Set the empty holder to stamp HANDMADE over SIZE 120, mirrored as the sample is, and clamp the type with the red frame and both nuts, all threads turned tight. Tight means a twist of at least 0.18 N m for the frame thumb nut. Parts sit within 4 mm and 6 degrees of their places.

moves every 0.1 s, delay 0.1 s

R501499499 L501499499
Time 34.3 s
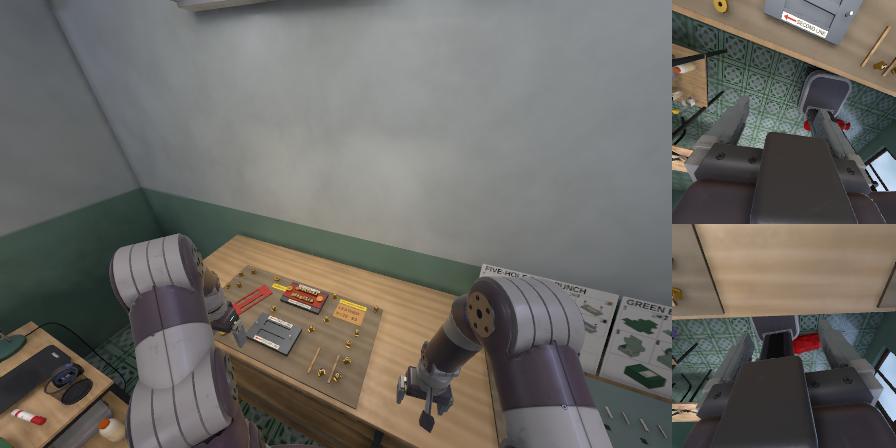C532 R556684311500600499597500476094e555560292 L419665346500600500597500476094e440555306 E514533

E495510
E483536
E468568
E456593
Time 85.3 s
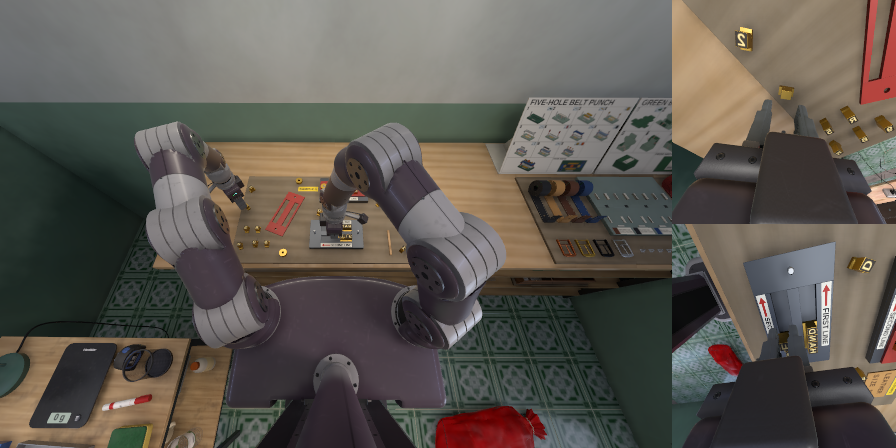C562 R499682335500600500500500600015e518562308 L408684371500600500565500424035e426575327 E500562

hold
hold
R502509500497500500500 L503503499500499501500
R502518500495500500500 L504507500
R503518499496500500500 L504510500500499500500
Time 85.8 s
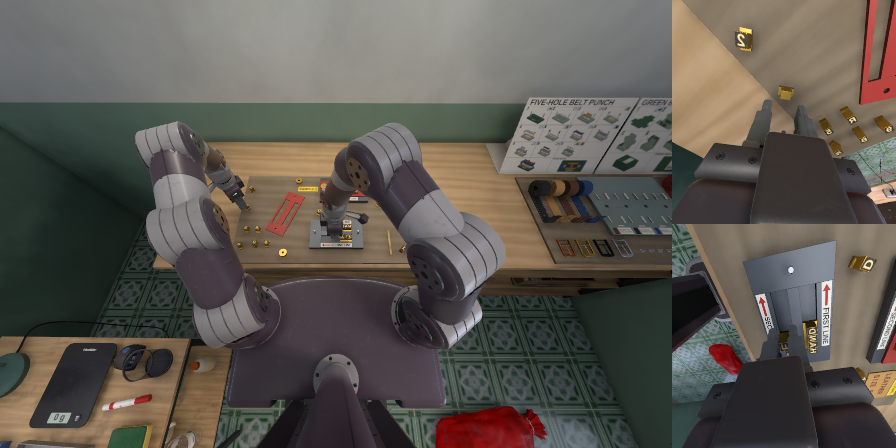C562 R500684336500600497500503600015e517566312 L409685371500600500566500425035e426576328 E500562

R503512499 L502511500
R503506500 L501510499
R503502501 L501509498
R502501500502500500500 L501507498
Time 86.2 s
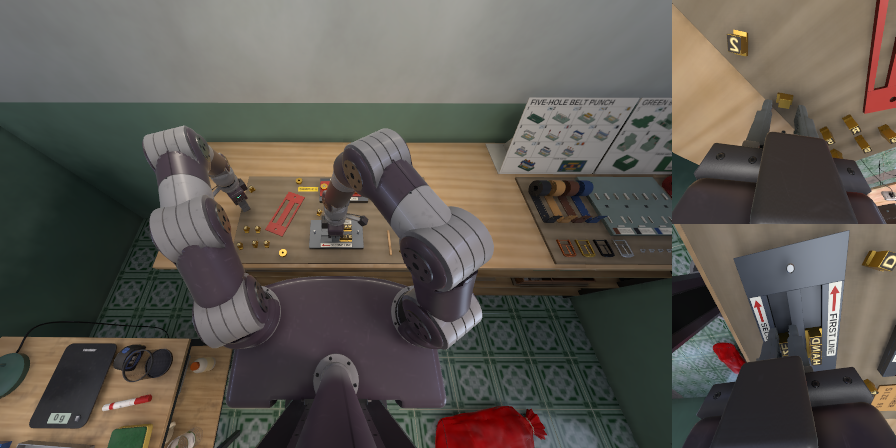C562 R501689336500600495501505600015e517569313 L409690371500600500566500425035e426580329 E500562

R502502499504500500500 L501505499
R502503499504500500500
R502503499502500500500 L501501500
R502502499501500500500
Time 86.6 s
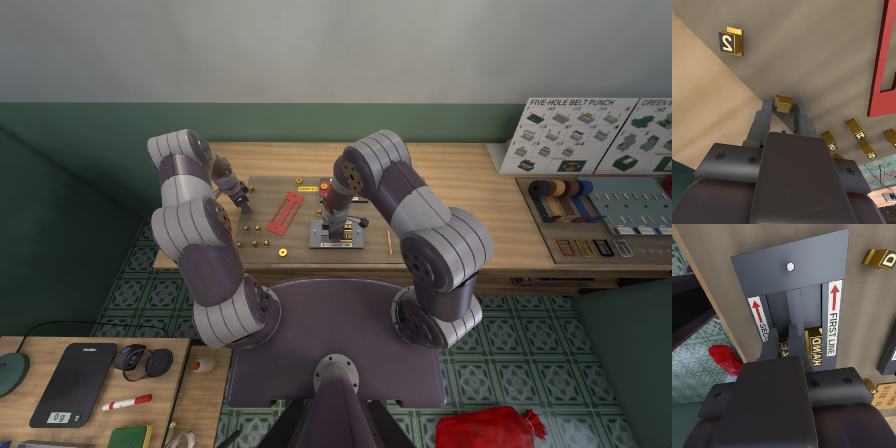C562 R501690336500600499501501600015e516569313 L409692371500600500566500425035e426581330 E500562

hold
hold
R502501499500500500513 L501498499500500500475
hold
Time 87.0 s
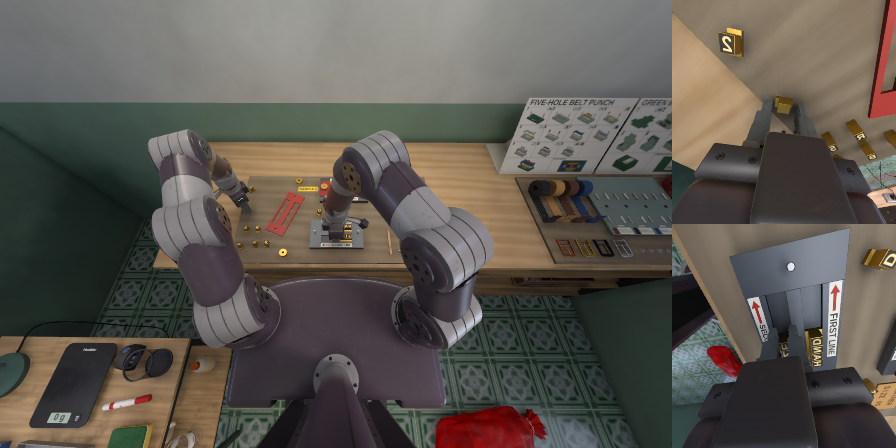C562 R501690336500600500501500600015e516569313 L409692371500600500566500425035e426582330 E500562

hold
hold
R501497499 L501496499
R501489499 L501485499
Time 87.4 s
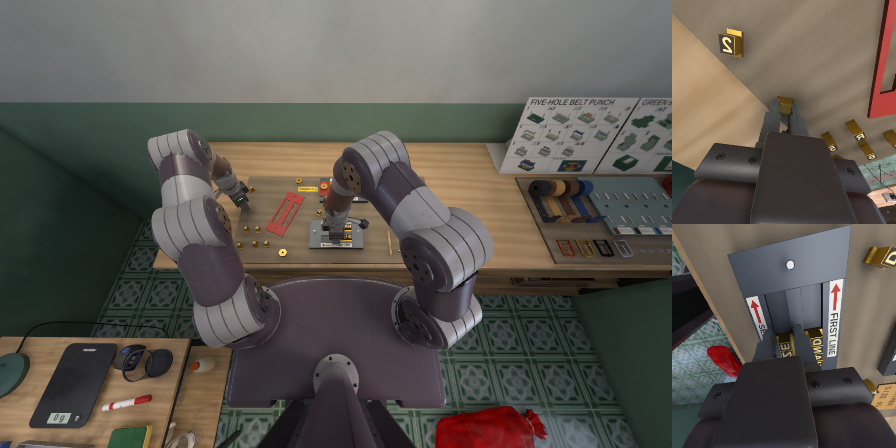C562 R501691335500600500501500600028e516569312 L409692371500600500566500425015e426581329 E500562

R502481499500500500506 L501474499
R506481498500501500500 L504471498
R511486497500503500500 L508476496500501500500
R519493496500507500500 L520485492499505500500
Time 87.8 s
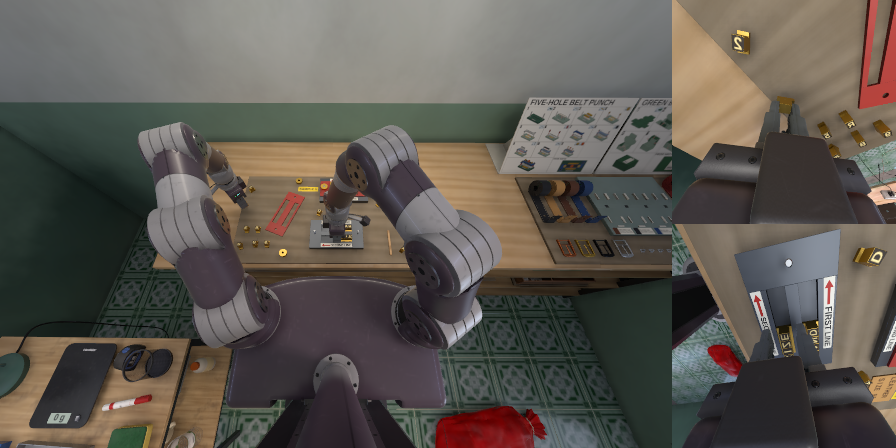C562 R502685335500600500501500600034e518564310 L410684371500600501566500425015e427575327 E500562

R528498496500511500500 L533492487499508500500
R539500494500514500500 L551496480500512500500
R546500493500516500500 L565497474500515500500
R550499492500518499500 L573498470500517500500
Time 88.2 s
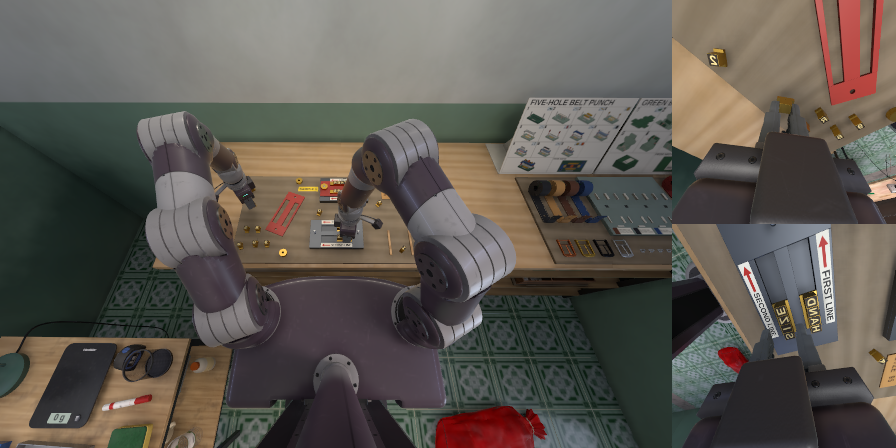C562 R513683334500600500516500599034e525561310 L423680365500600500558500418015e435568325 E500562

R551499492500518499500 L577498468499518499500
R550500492500518499500 L578499468499519499500
R551500492500518499500 L578499468500519499500
R550499492500518499500 L577499469500518499500
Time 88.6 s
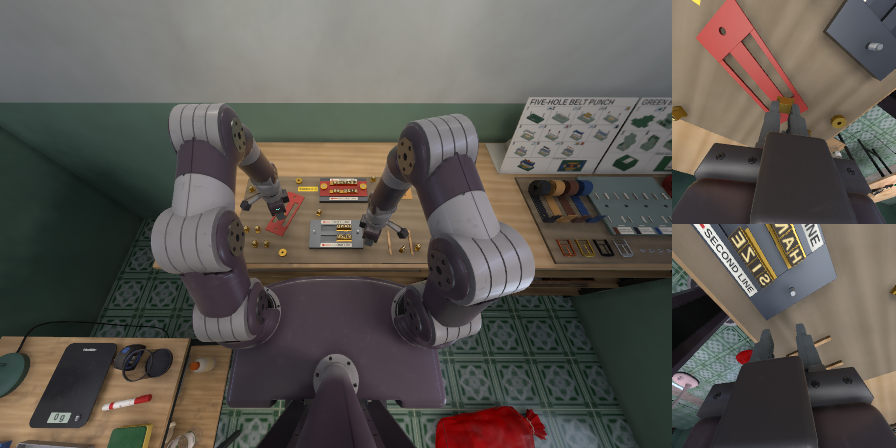C562 R533683331499600500540501592034e538559311 L454680353499600500535501406015e454561321 E500562

R548499492500518499500 L575499469499518498500
R542499493500516499500 L567499473499516498500
R534500494500512499500 L555500478499513498500
R524500496500508499500 L538500484499509499500
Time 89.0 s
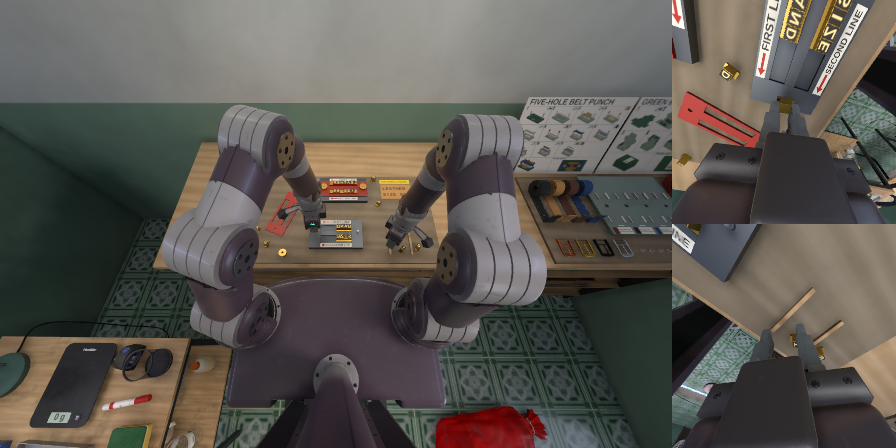C562 R554683328499600500564501577034e553558310 L487680340499600500507501400015e477559313 E500562

R514500498500505499500 L523501490500506499500
R506501499 L511501496
L503502498
R500501500
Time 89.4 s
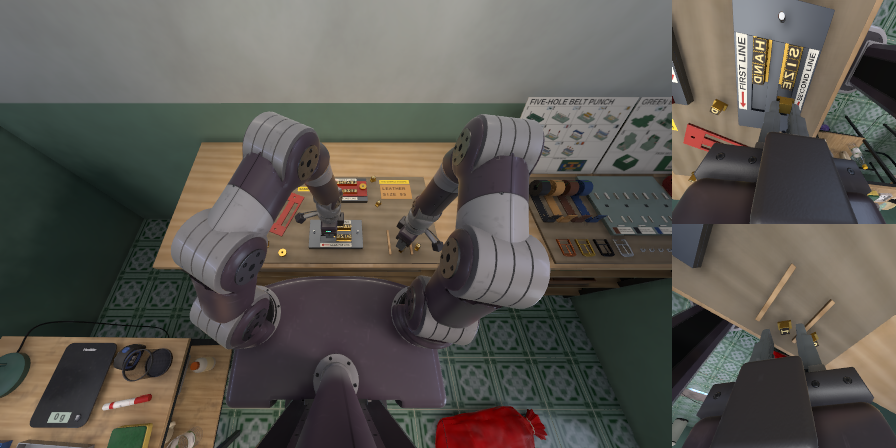C562 R559684327500600499568501573034e556559310 L495680336499600500500500400015e481560311 E500562

R499500500
hold
hold
hold
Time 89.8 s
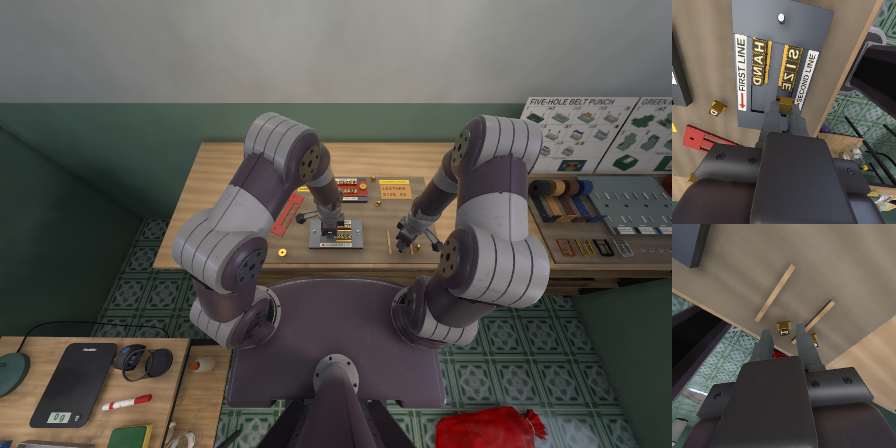C562 R560684327500600499568500573034e556559311 L496681336500600500500500400015e481560312 E500562

hold
R499499499 L498500500
R498499499
hold
L499499499
R500499499500501500500
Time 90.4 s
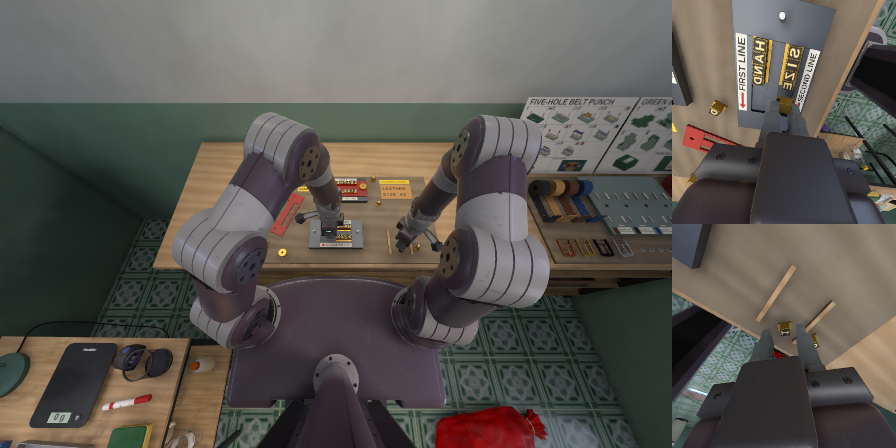C562 R559684327500600499568500573034e556559311 L495681336500600500500500400015e481560312 E500562

hold
R499501499 L500504499499500500500
R499506499501502500500 L501512499496500500500
R499510500 L501517498495500500500
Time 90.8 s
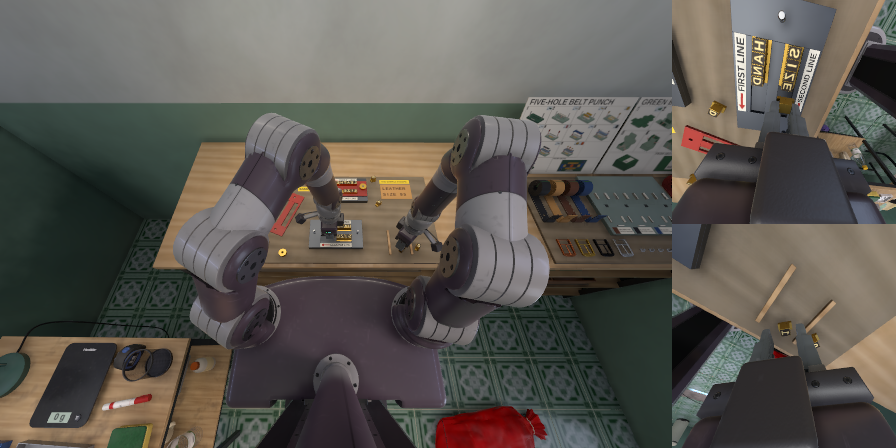C562 R559685327500600500569500572034e556559311 L495682336500600499500499400015e481561312 E500562

R499511500 L502515499
R499511499500501500500 L502509500
R499511498 L501504501
R500509499 L500501501
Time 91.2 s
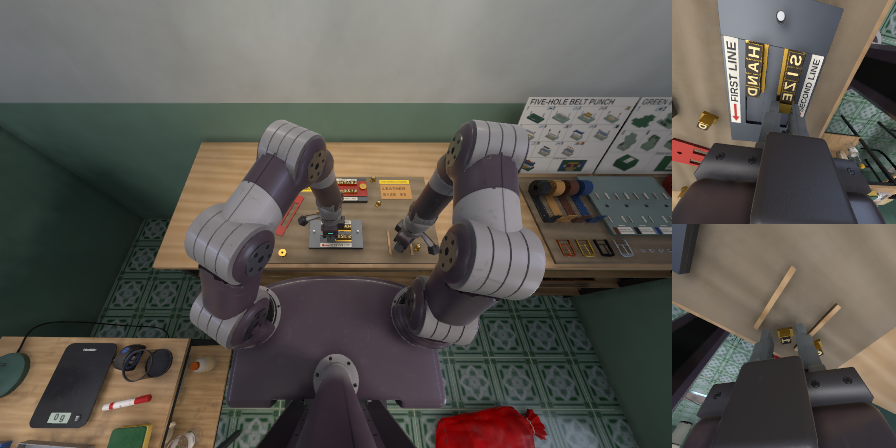C562 R559690327500600500571500571034e556563313 L496688336500600495500495400015e483566316 E500562

R499506499 L500501500503500500500
R499503499 L501502499504500500500
R499501499 L501503499504500499500
L501502499
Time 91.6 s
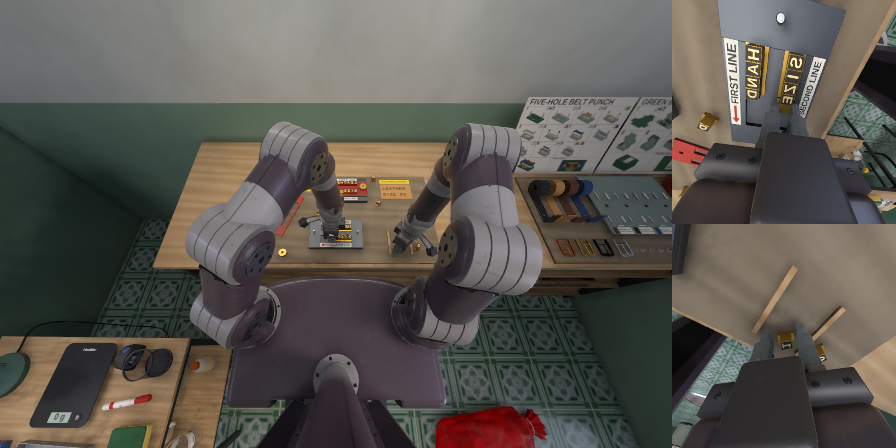C562 R559693327500600500571500571034e557566316 L497689336500600499500499400015e484567316 E500562

R500500500
hold
hold
hold
R499499499500500500475 L500500499500500500513
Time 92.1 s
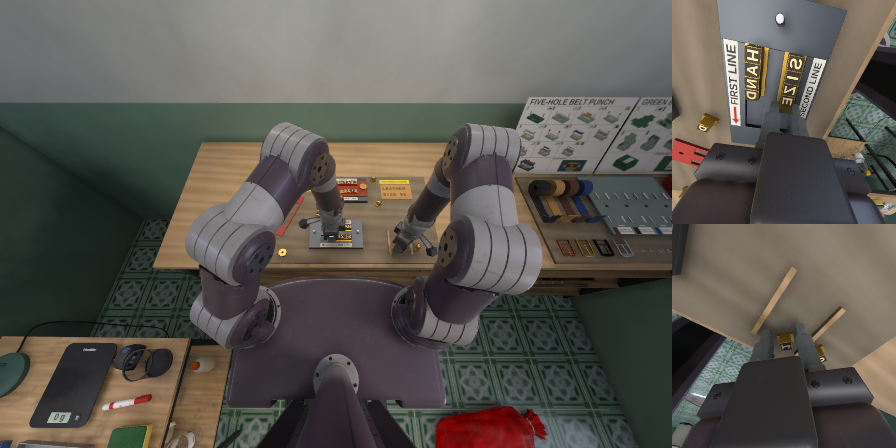C562 R559693327500600500571500571034e557567316 L497690336500600500500500400015e484567316 E500562

hold
hold
R500499499
R500492499 L499493499
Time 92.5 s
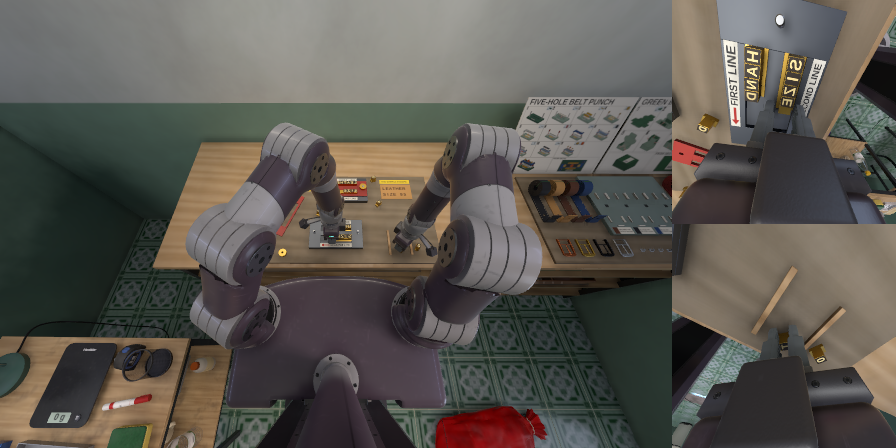C562 R559693327500600500571500571015e557566316 L497690336500600500500500400028e484568316 E500562

R500479499 L499484499
R498472499 L495480498500499500506
R495473499500499500500 L488484498
R486480500500495500500 L474490497500498500500
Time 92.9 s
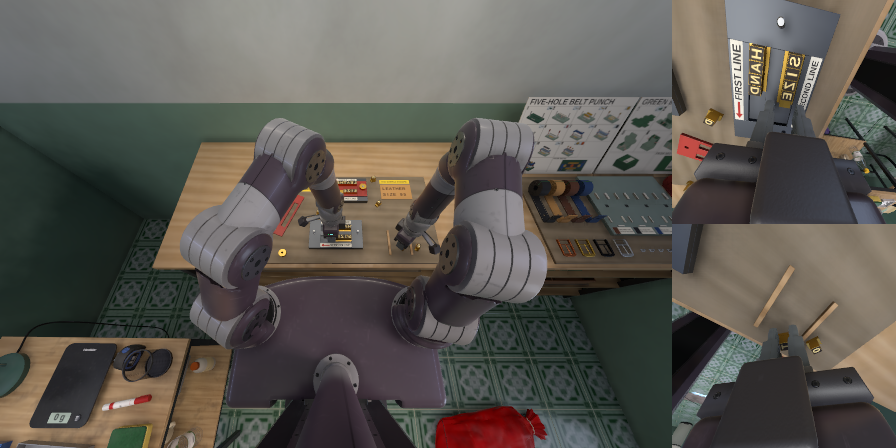C562 R559686327500600500571500571015e556560311 L496685336500600500500500400028e482563313 E500562

R473488503500491500500 L457496497500496500500
R457494505500486500500 L440499496500494500500
R442497506500482500500 L427499495500492501500
R433499507500479501500 L421499494500492501500
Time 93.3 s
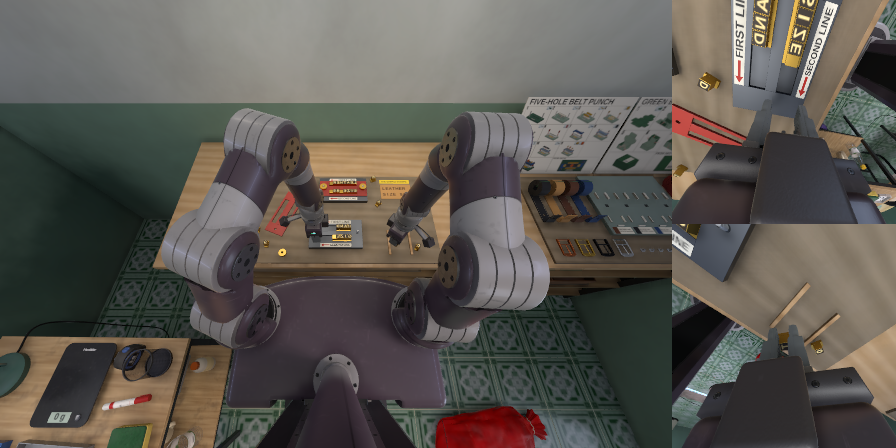C562 R548680329501600500561499579015e547556309 L480682335501600500506500400034e471560314 E500562

R430500507500477501500 L419500493500492501500
R430500507499477501500 L420500493500492501500
R429499508500477502500 L420499493500491501500
R433499507500478502500 L424499493500492502500
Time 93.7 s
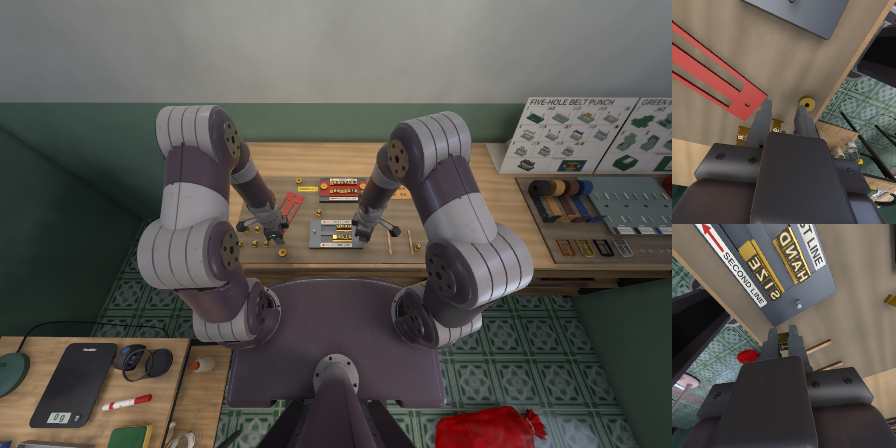C562 R521680332502600500534500594015e530558309 L447682333501600500517499402034e448558315 E500562

R440499506500480502500 L432500494500493502500
R453500504500484501500 L448500495500495502500
R469501503500489501500 L466501497500496502500
R484502501500494501500 L482501498
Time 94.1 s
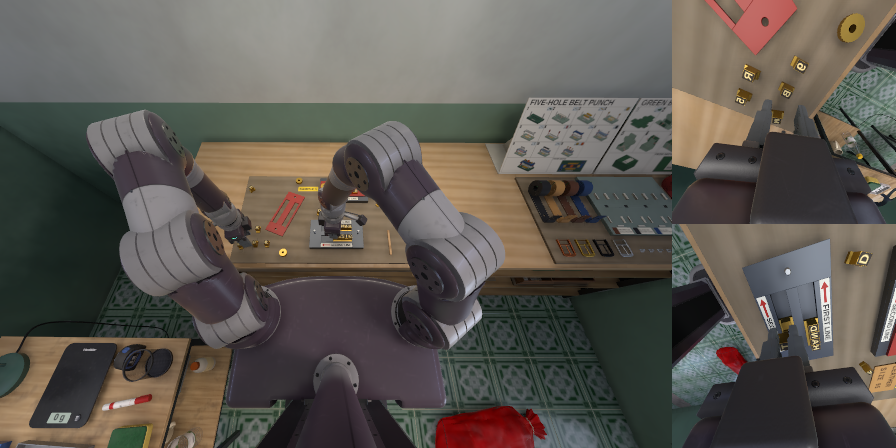C562 R495680335501600500504500600015e515562308 L418683331501600500528500404034e427560311 E500562

R494502500 L494502499
R499502500 L499501500
hold
L500500499
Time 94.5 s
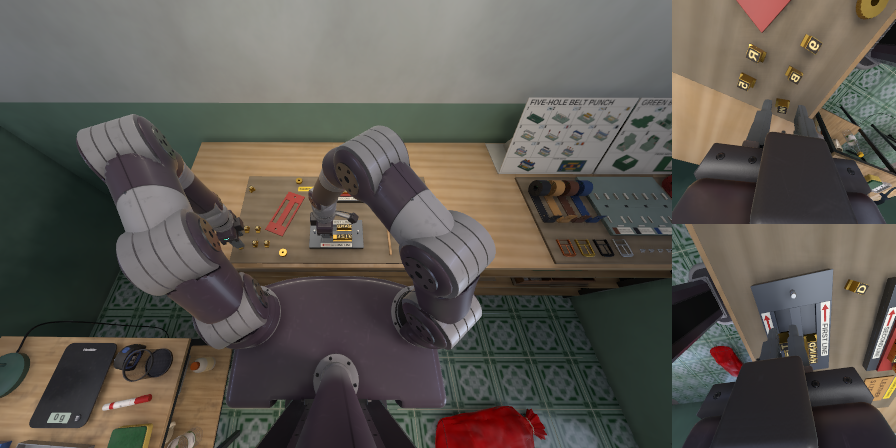C562 R492681336500600500501500600015e513563308 L415684331500600500529500404034e426561311 E500562

hold
hold
hold
hold
R503499499 L502498499
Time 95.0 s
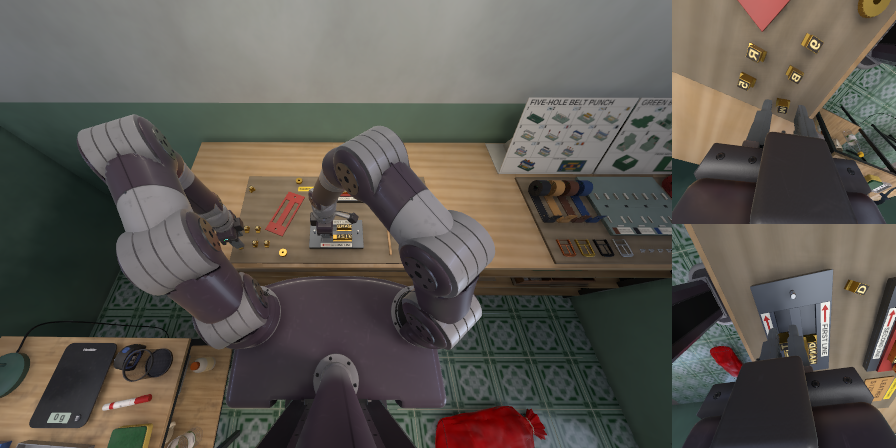C562 R492681336500600500501500600015e513563308 L415684331500600500529500404034e426561311 E500562

L503498499
hold
hold
hold
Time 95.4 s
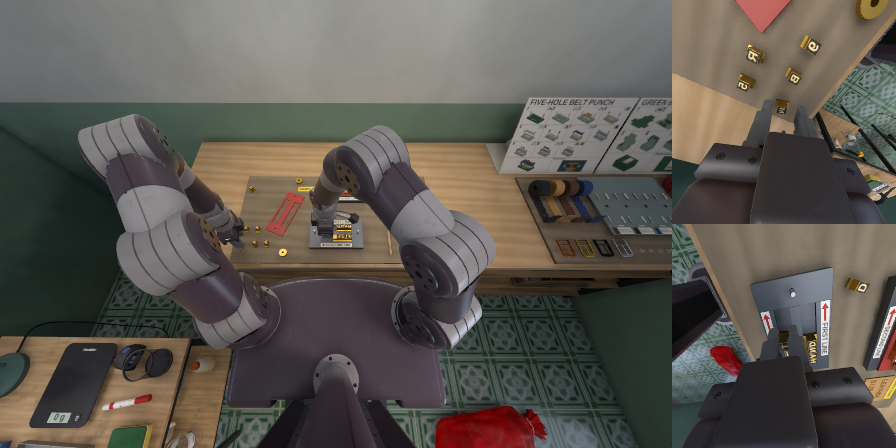C562 R493681336500600500501500600015e514563308 L415684331500600500529500404034e426561311 E500562

R501508499498500500500 L500503499
R501517498495500500500 L500507499
R502518498 L501511499
R503512499498500501500 L501512499
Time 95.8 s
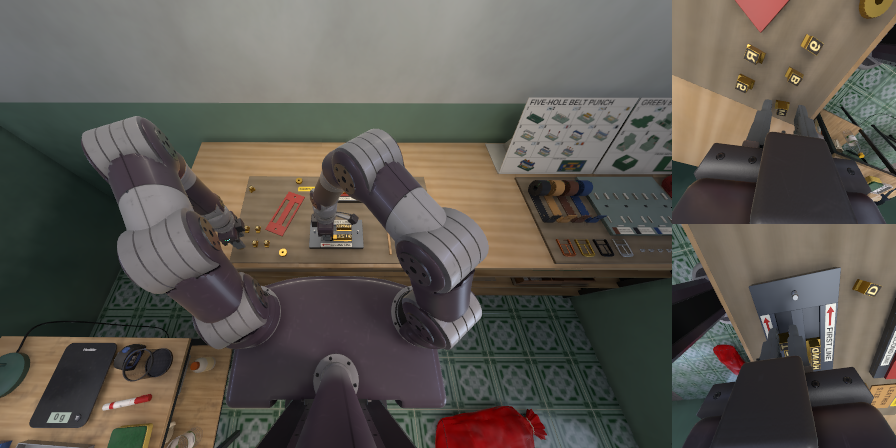C562 R493687335500600495501505600015e512568312 L415687331500600499529500404034e425563313 E500562

R503506501 L501511499501499500500
R503502502 L501509498
R502501500502500500500 L501507499
R501501499505500500500 L501505499
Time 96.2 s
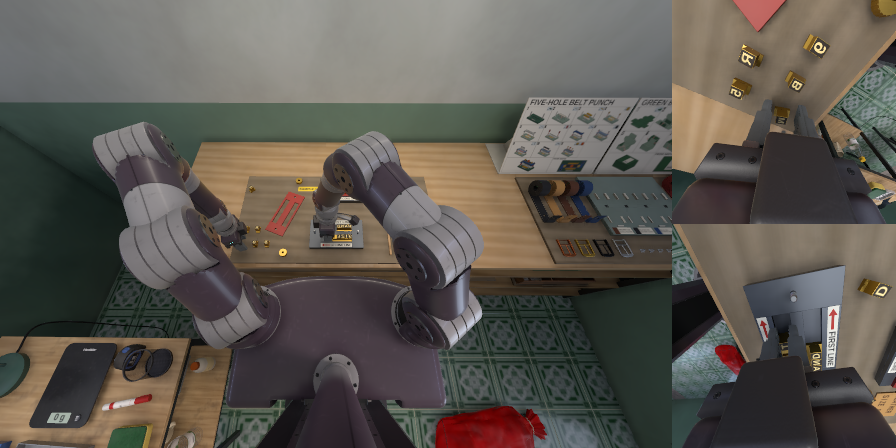C562 R494689336500600495501505600015e513570313 L415691331500600500530500405034e424567315 E500562

R502503499
R502503498502500500500 L501500500
hold
R502501498501500500500
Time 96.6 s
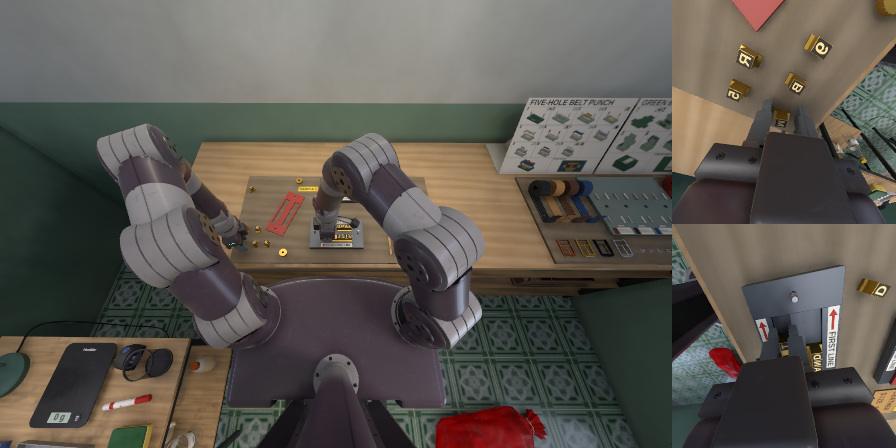C562 R494690336500600500501500600015e512570312 L415692331500600500530500405034e424568315 E500562

hold
hold
R502501499500500500513 L501499499500500500475
hold
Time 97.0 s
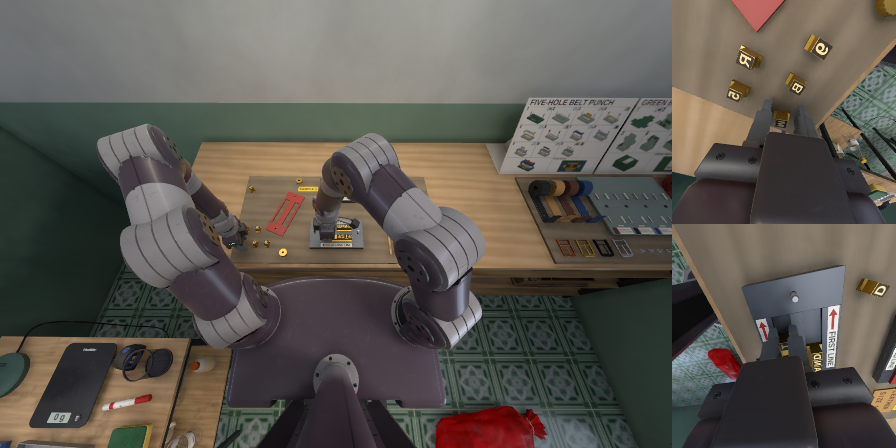C562 R494690336500600500501500600019e512569312 L415692331500600500530500405027e424568315 E500562

hold
hold
R501497499 L500496499
R501489499 L500485499
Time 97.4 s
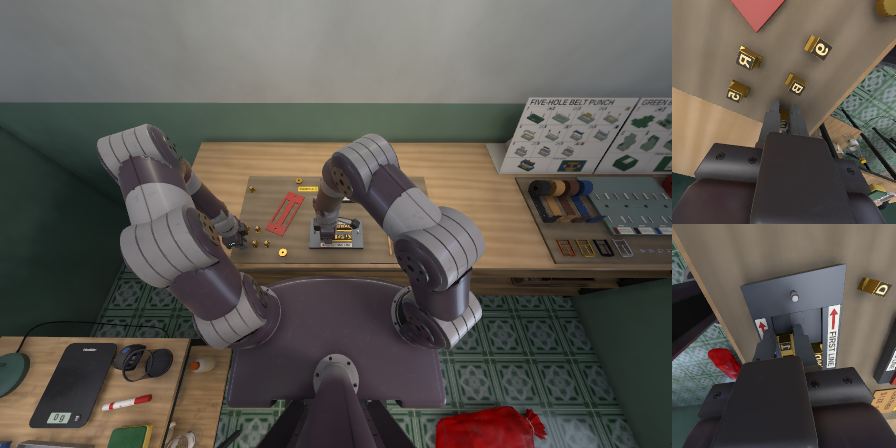C562 R494690336500600500501500600028e512569312 L415692331500600500530500405016e424567315 E500562

R502482499500500500506 L501474499
R504482501500501500500 L503471499500498500500
R508488504500503500500 L507476500500494500500
R513494510500506500500 L517484503500484500500
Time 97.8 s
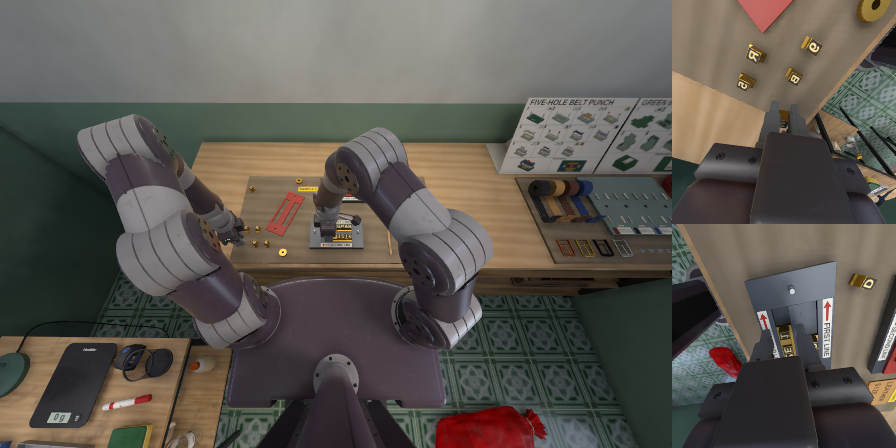C562 R495684337500600500503500600034e515565310 L416681331500600501534501406016e427559311 E500562

R519498515500510500500 L529491505499473500500
R527499521500513500500 L542496508500460499500
R532499525500516500500 L552498510500449499500
R536499528500518500500 L557499511501443499500
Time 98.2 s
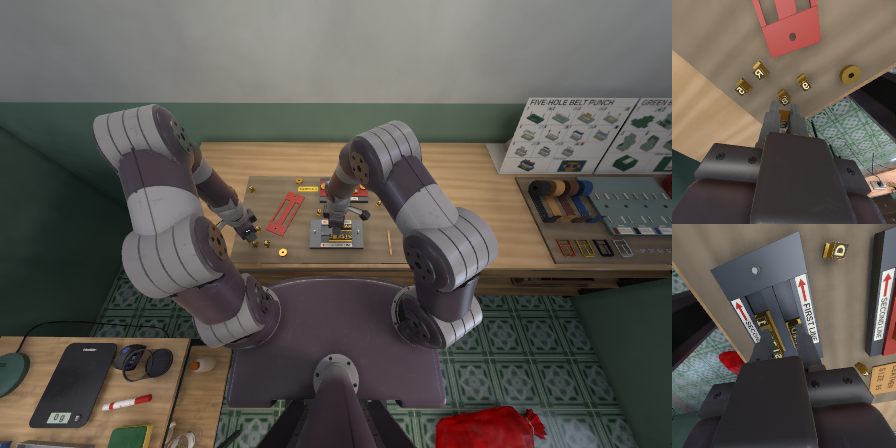C562 R505683345499600500521501598034e522565315 L432679334499600500578501438016e439556312 E500562

R537499530500518500500 L559499510501442499500
R538500530500518499500 L560500510500441499500
R537499531501519499500 L560500510500441498500
R538499531501519499500 L560500511501441498500
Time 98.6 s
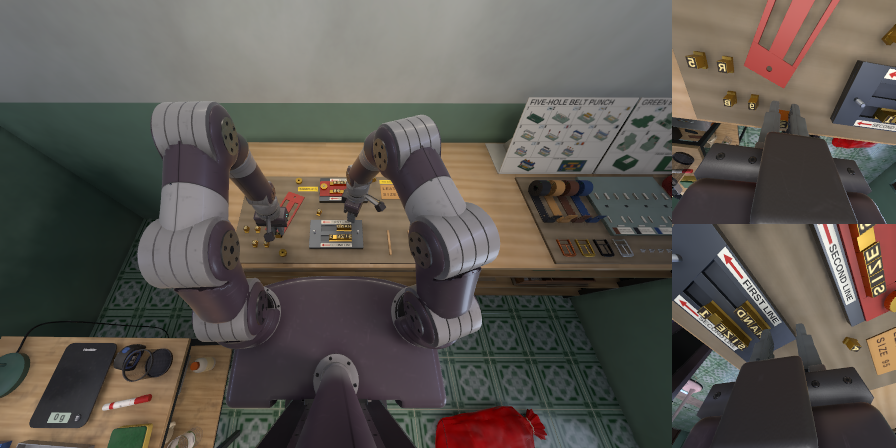C562 R520683358499600499546501589034e531567322 L456679339498600500598502518016e456557315 E500562

R537499530501519499500 L559499511501441498500
R536499529501518499500 L559500510500441498500
R534499528501517500500 L559500510500442498500
R528499524501515500500 L554500510500447499500
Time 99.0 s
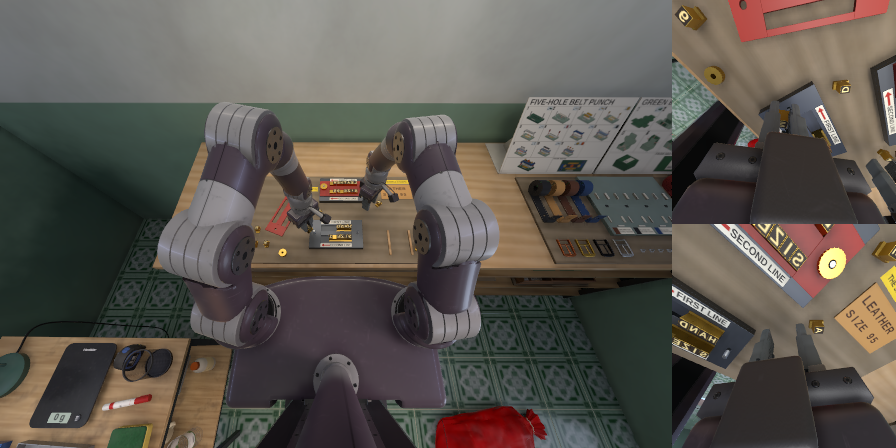C562 R535683371499600500568501574034e540571327 L480679343499600500551501586016e471559316 E500562

R522499518500512499500 L546500508500454499500
R515499512500507499500 L532500505500467499500
R509499507501504499500 L520500503501479499500
R503500503501502500500 L509501502501490499500
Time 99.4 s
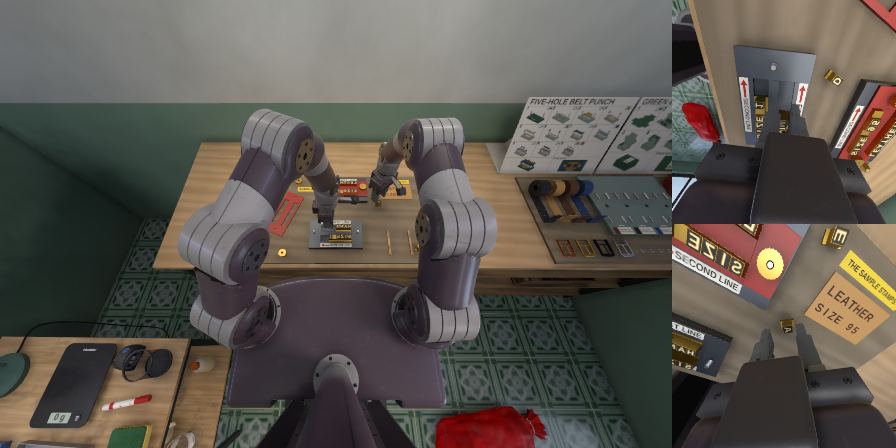C562 R542684376499600499576501565034e544574330 L494679346499600499505501600016e478562316 E500562

R500501500 L502502500
hold
hold
L500500499
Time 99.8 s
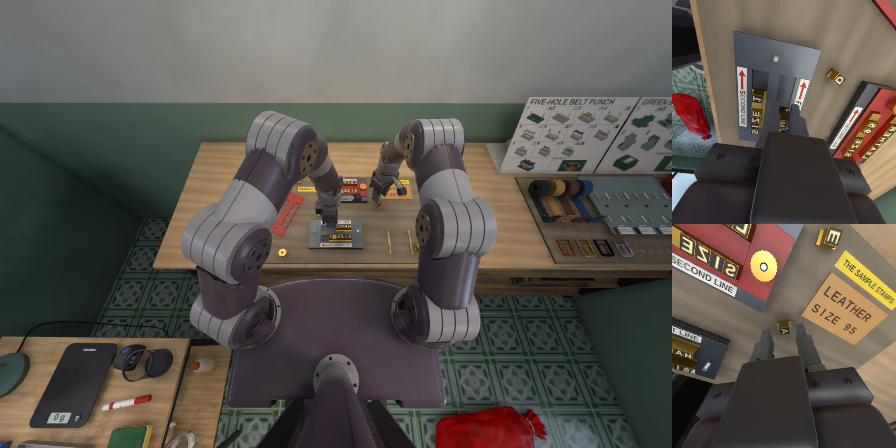C562 R543684377499600500577501564034e545575330 L496680346500600500500500600016e480563316 E500562

hold
hold
hold
R499499499 L498499499
R498499499
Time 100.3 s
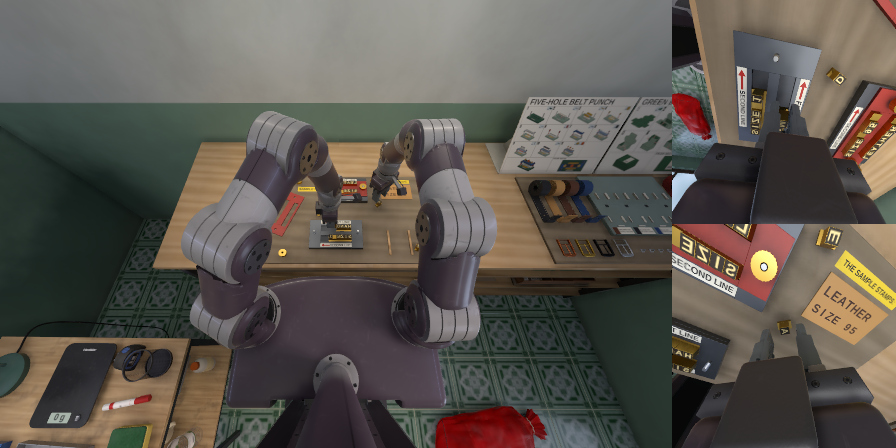C562 R543684377499600500577500564034e545575330 L496680346500600500500500600016e480563316 E500562

hold
hold
hold
R499504500 L498508499497500500500
R498509501 L498516498495500500500
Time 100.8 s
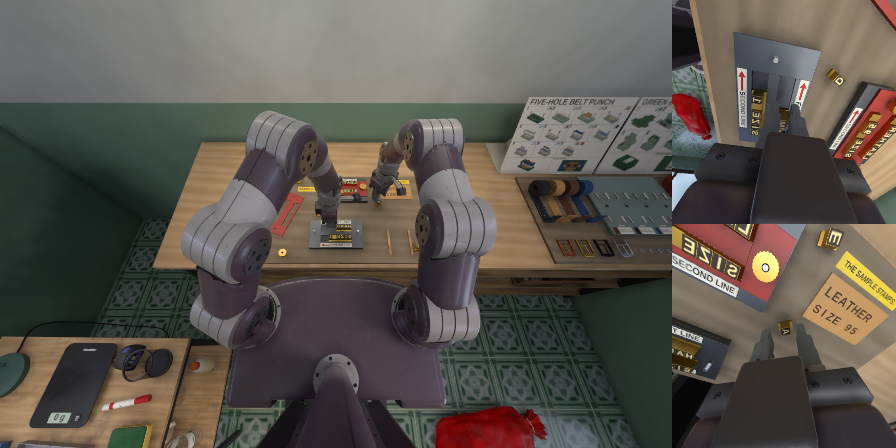C562 R542684377499600500577500564034e544575330 L496680346500600500500500600016e480563316 E500562

R498513501 L499517498
R498512501 L501512499499500499500
R499511499 L501506500
R500510498 L501502501
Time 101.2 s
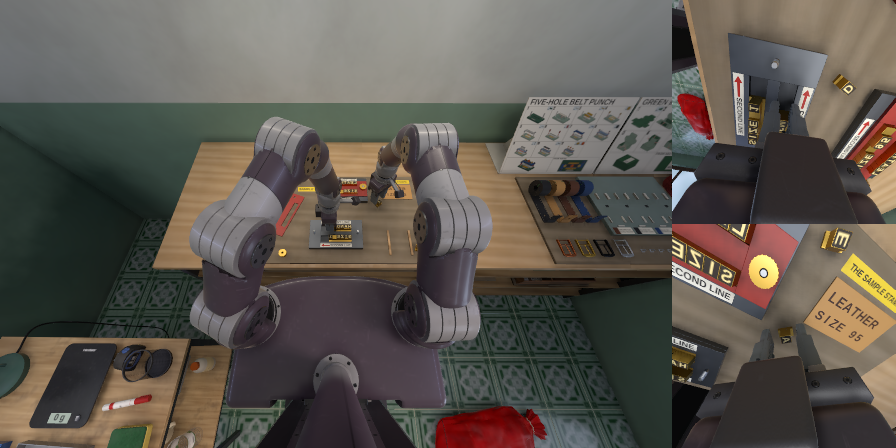C562 R542689377499600500577501564034e544579332 L495687346500600495500505600016e481568320 E500562

R500508498 L501501500502500500500
R499505500 L501502499504500500500
R499502500 L501502498
L501502498502500500500
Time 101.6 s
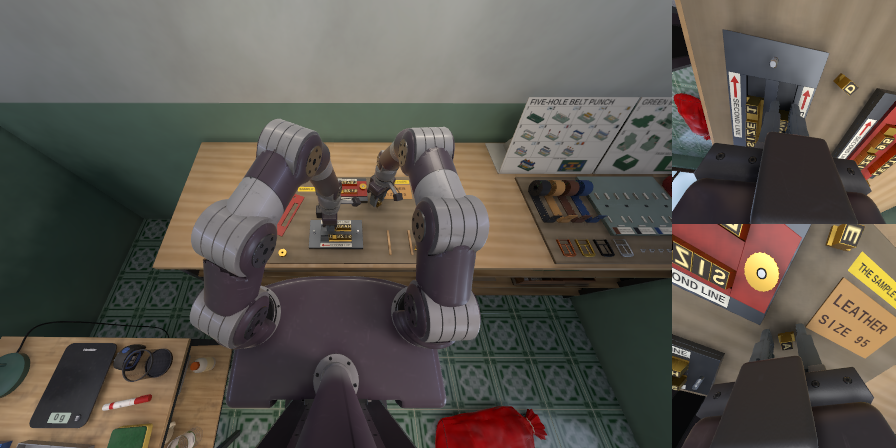C562 R542693377499600500577501564034e544582333 L496688346500600498500502600016e481569320 E500562

hold
L500500499
hold
hold
R500499499500500499475 L500500499500500500513
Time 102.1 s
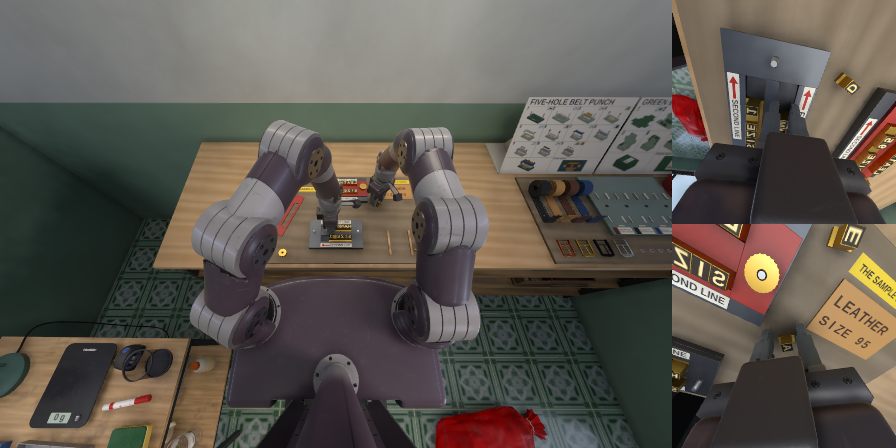C562 R542693377499600500577500564034e544582333 L496689346500600499500501600016e482569320 E500562

hold
hold
L499499499
R500492499 L499494499
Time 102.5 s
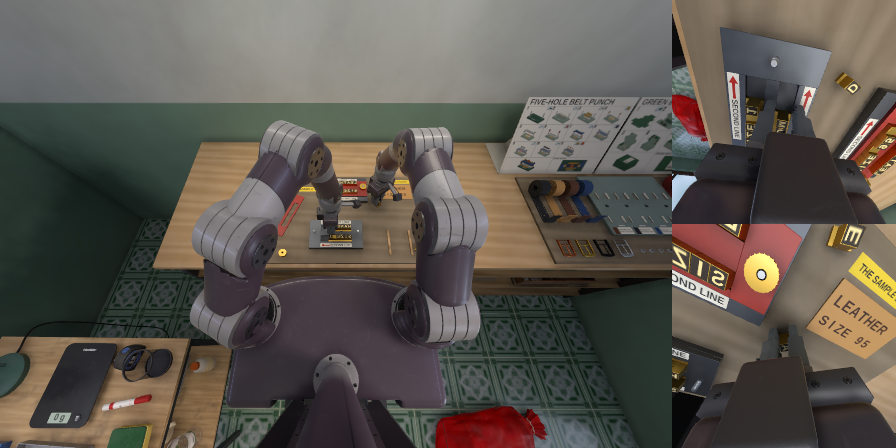C562 R542693377500600500577500564015e544582333 L496689346500600499500501600029e482570320 E500562

R500479499 L499485499
R498471498 L496480500501501500506
R495472496500498500500 L490484501500503500500
R486479491500493500500 L478491504500506500500
